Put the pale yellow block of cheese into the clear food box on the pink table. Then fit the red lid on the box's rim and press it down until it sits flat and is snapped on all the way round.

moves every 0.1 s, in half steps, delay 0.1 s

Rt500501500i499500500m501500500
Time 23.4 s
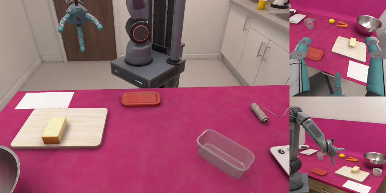C536 R437569445526551418408539495142t500418647i571541647m429541647e480487511

R494506481504496500500t500505500i496498500m504498500
R486516452510492504500
R477524425521482509500t500503501i496498501m504498501
R472528408535470516500t500512503i484491504m516491504
R472530401545460525500t500504501i494496502m506496502
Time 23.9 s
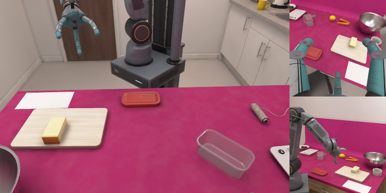C536 R435572435531560427407536490132t500425648i563537648m437537648e473488507

R473530399552454531500t500511502i484491503m516491503
R473530399551452535500t500494498i508505497m492505497
R473530399549450540500
R473530399546450544500
R475530398543450547500
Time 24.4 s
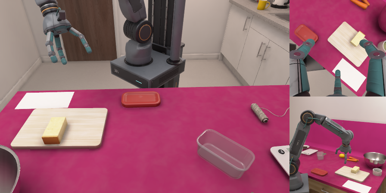C536 R430580415531589466408520467133t500425647i564537647m436537647e462494487

R476532400540450550500i502501499m498501499
R476534402536450554500
R478538405532450556500
R479542407528450558500
R479546409523450560500
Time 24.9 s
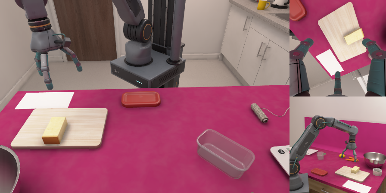C536 R424588396501600497422499438137t500424647i566539647m434539647e461505464

R479552413519450561500
R478558420515452561500
R476568428511454558500
R479574439506460550500
R482580456503472533500
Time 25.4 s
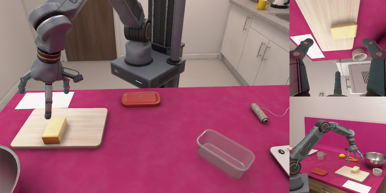C536 R419601379461592502451480415137t500424647i566539647m434539647e467515448

R486566476500484520500
R490540491
hold
hold
R499500503
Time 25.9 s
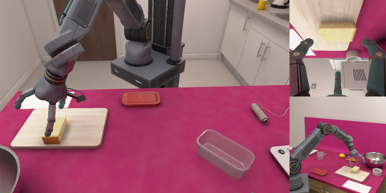C536 R417609375453588498459476412137t500424647i566539647m434539647e468519444

hold
R499502503
R497518503500498500500
R495534504
R493544505
R493546503
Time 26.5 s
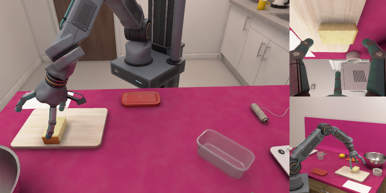C536 R416614375453588498459476412137t500424647i566539647m434539647e467521443

R493542503
R494534502
R497520503
hold
hold
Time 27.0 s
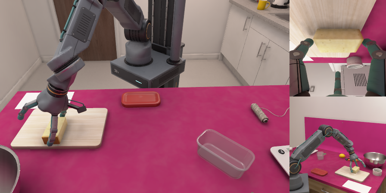C536 R415621376453588498459476412137t500424647i566539647m434539647e466524441

R499498503
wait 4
R499496503
hold
hold
hold
Rt500508500i494496500m506496500
Rt500513500i490494500m510494500
Ri490494500m510494500
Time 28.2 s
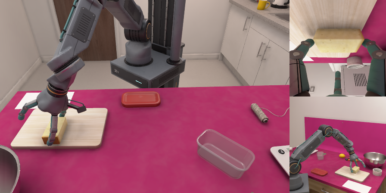C536 R415620376453588498459476412123t500431647i560535647m440535647e466524441

Rt500507500i490494500m510494500
Ri501500500m504497500
Rt500494500i502501500m504497500
Rt500496500i495496500m503498500
Rt500504500i486491500m511494500
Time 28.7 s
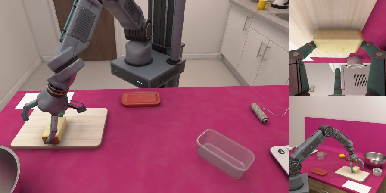C536 R415620376453588498459476412112t500433647i557533647m449529647e466524441

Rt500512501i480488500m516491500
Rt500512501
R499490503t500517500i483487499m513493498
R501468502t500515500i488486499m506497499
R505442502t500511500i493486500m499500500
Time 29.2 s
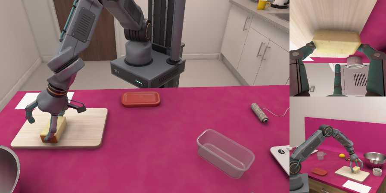C536 R415619376453588498459476412090t500437647i547534647m467519646e466523441

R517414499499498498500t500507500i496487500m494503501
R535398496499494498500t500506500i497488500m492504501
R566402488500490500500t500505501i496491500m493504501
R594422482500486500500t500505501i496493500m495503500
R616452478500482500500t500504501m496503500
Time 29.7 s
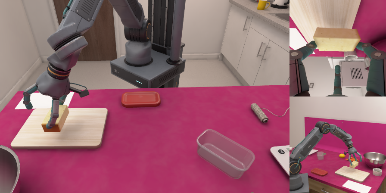C536 R424602374453588496464476410093t500439647i548526647m458524647e472515447

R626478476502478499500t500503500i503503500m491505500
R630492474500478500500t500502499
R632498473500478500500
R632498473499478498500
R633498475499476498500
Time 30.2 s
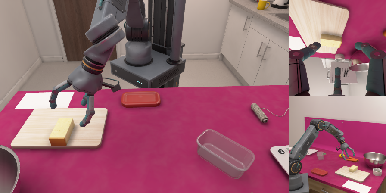C536 R451599368454588489478476405100t500442646i550529647m450529647e485512447

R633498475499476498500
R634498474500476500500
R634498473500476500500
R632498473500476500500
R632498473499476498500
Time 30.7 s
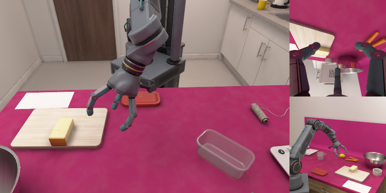C536 R479599362457588481495476403100t500442646i550529647m450529647e498513447

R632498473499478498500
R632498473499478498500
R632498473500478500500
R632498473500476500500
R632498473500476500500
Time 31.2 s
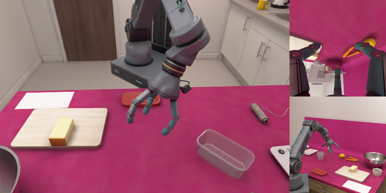C536 R507599357460588474510476403100t500442646i550529647m450529647e511518444

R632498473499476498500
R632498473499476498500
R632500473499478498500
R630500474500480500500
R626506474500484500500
